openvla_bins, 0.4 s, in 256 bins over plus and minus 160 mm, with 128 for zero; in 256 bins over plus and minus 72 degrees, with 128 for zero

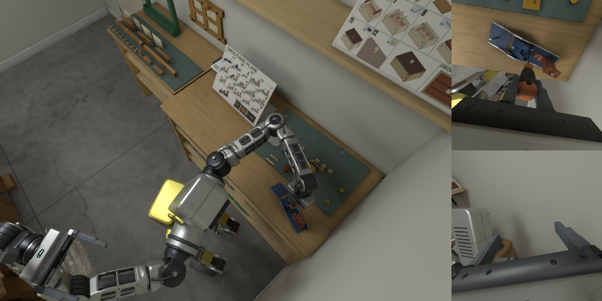R -322 280 601, 93 36 1, -31 82 -48, 110. L 303 230 1140, -2 52 86, 61 69 -40, 31. Base. Camera 1321, -7 -46 -88

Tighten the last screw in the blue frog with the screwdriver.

128 128 128 128 128 128 255 128 126 129 134 168 205 1 128 128 128
